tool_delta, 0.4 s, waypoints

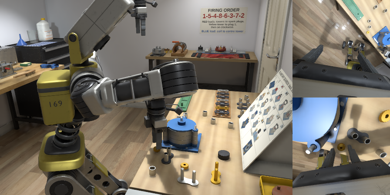R 27 508 864, 0 100 0, 24 0 -97, 41. L -33 137 1343, 0 100 0, 24 0 -97, 110. Base. Camera 1366, -1 35 94, 100 3 0

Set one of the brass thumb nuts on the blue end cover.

R500500524500500500499 L500500500 B500500500
